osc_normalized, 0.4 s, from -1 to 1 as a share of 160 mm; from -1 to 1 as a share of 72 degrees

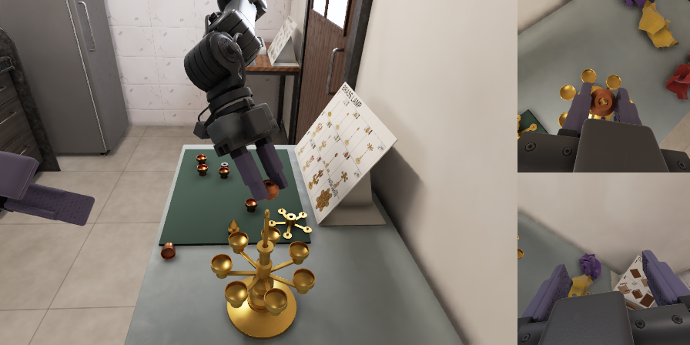R 398 -170 430, 89 42 -17, 38 -48 79, 94. L 462 96 305, 62 -17 -77, -27 -96 0, 32. Base. Camera 651 -263 597, -42 72 -55, 85 52 3

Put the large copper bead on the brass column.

[0.000, 0.000, 0.000, 0.000, 0.000, 0.000, -1.00, -0.004, 0.004, -0.103, 0.000, 0.000, 0.000, 0.53, 0.000, 0.000, 0.000]
